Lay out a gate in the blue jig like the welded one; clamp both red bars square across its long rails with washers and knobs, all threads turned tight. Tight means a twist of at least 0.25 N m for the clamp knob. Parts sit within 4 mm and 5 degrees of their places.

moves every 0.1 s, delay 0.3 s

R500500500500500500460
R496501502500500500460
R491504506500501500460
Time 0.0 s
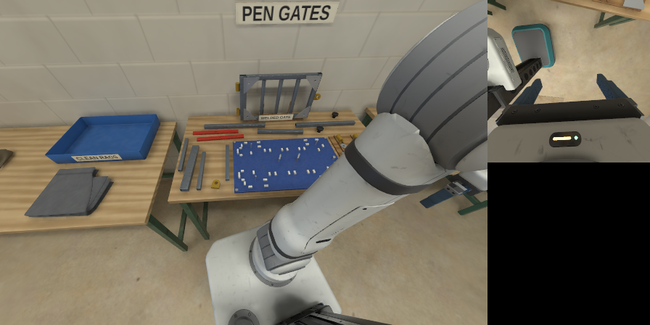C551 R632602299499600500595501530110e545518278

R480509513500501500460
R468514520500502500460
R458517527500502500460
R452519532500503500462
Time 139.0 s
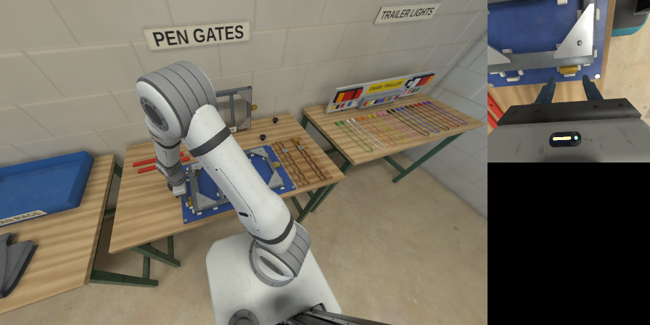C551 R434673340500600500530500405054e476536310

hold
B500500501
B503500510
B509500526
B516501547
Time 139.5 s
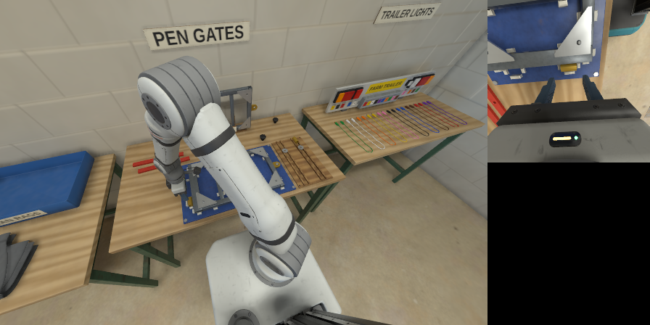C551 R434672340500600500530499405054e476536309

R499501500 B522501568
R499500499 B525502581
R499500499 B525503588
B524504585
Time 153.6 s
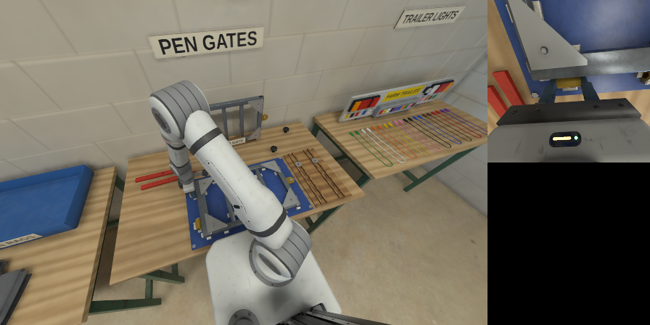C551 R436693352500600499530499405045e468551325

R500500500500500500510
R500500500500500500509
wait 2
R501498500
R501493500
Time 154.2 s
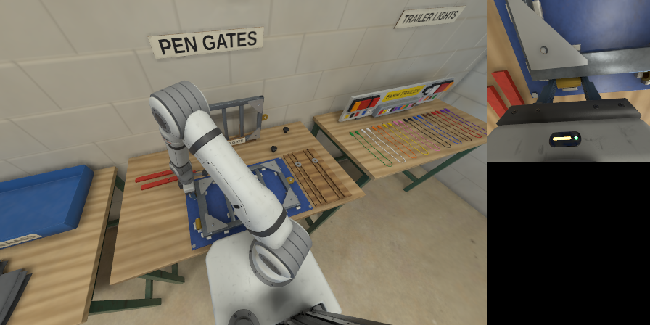C551 R436693352500600499530499405054e468552325

R499485500
R493473504
R484464510
R470468520
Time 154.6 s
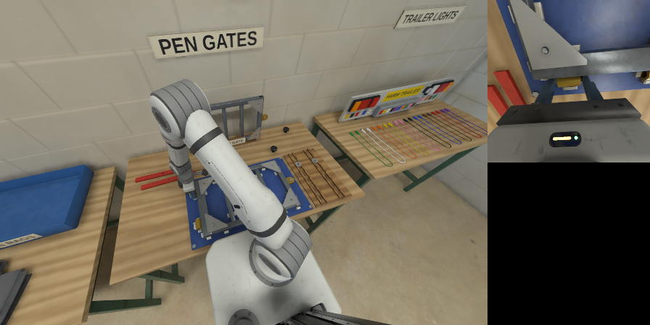C551 R436691352500600499530499405054e469550323

R457478528500500500487
R450490533
R447496534
R448499534
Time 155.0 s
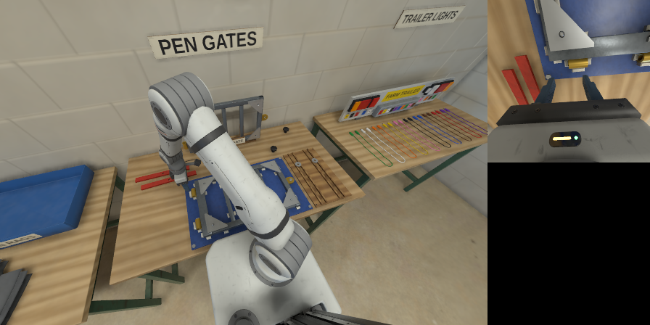C551 R425678360500600499530499405054e469548322

R447500534
R447502534
R449506532501499501500
R458514527
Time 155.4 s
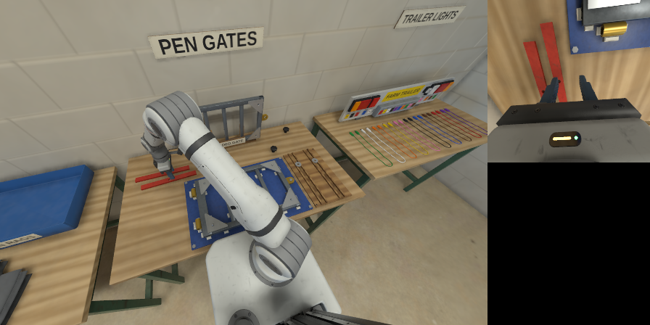C551 R403677374501600499530499405041e460562328

R470520520
R483519511
R493514505
R498507501
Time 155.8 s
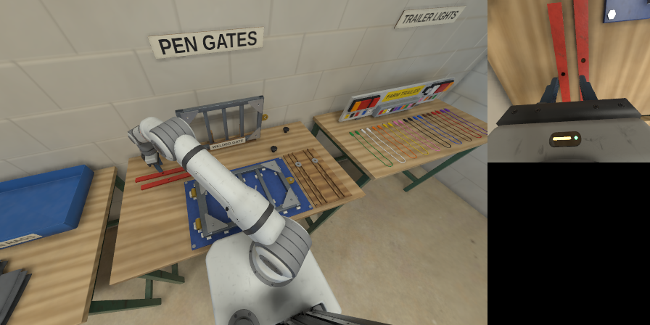C551 R387681384501600499531499405041e453578332

hold
R500500500500500500500
hold
hold
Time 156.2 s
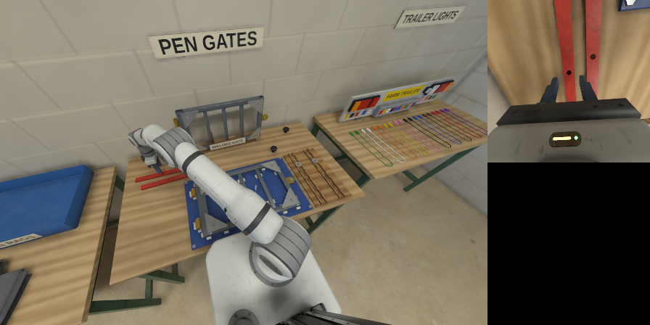C551 R384686386500600499531499405041e450589334

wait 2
R500505500
R500513500
R500523500
R500528500
R500524499
R500515500
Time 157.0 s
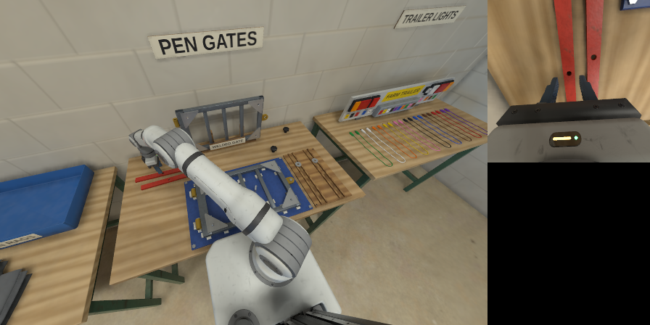C551 R384690386500600499531499405041e449592335

hold
R501501500
hold
R500500499500500500460
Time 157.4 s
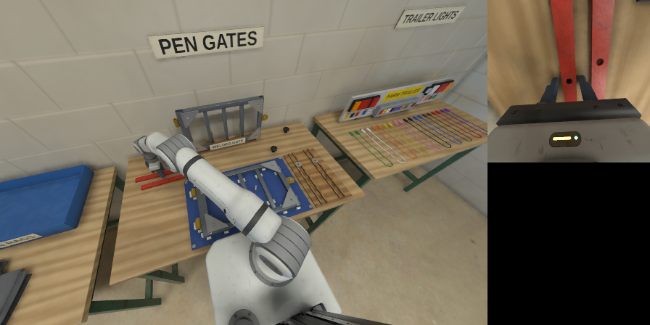C551 R384698386500600499531499405041e448597335

hold
R500500500
hold
hold
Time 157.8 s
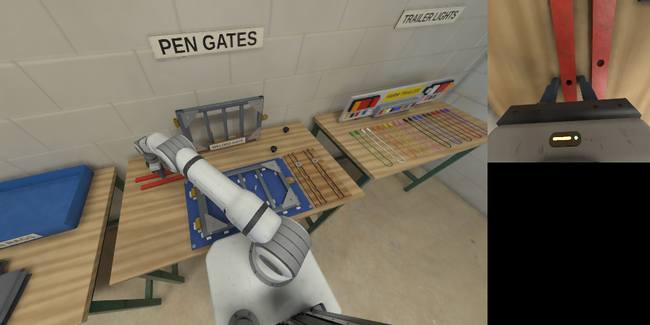C551 R384699386500600499531499405039e448597335

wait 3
R500493500
R501484500
R505467499500498500500
R512456496500495500500
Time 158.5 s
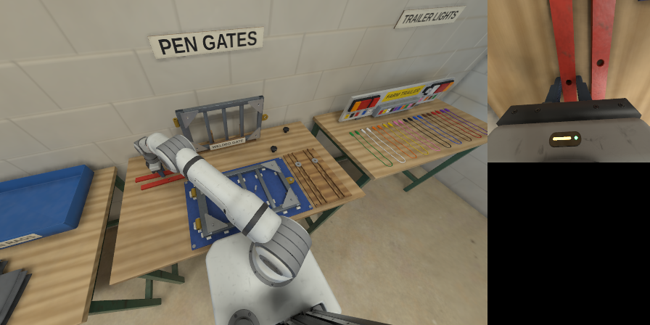C551 R384699386500600499531499405028e448597335

R526452491500489500500
R540459485500484500500
R552473481500479500500
R558487479500477500500
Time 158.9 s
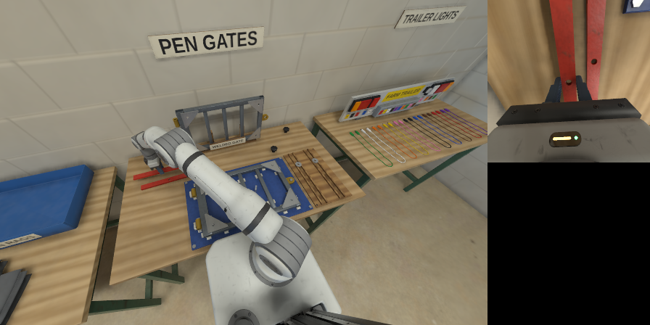C551 R387686385500600499536499407028e453581333

R560496479500476499500
R560497480500476499500
R560497479500476500500
R560498479500476500500
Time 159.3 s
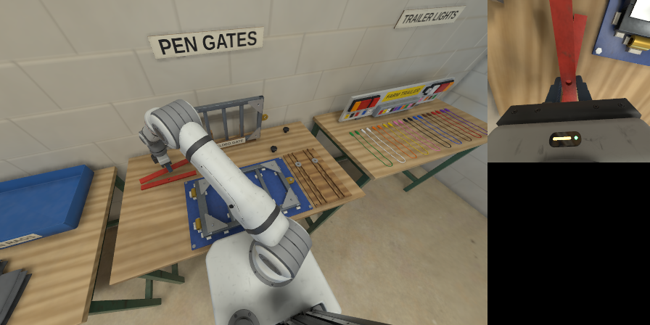C551 R409677377500600500562500422028e465558329

R559498479500476499500
R559498479500476499500
R559498479499476500500
R560498479499476500500
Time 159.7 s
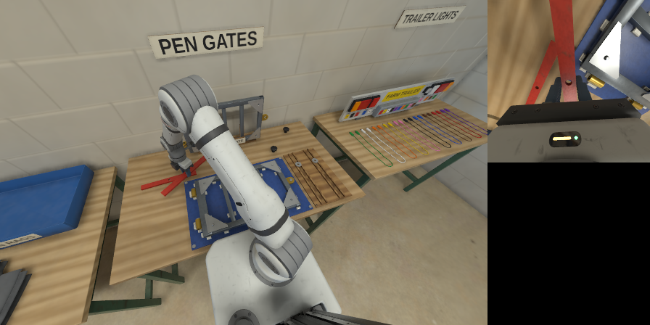C551 R433677369500600500586500449028e476545326

R560498479500476499500
R559498479500476499500
R559498479500476499500
R558498480500477500500
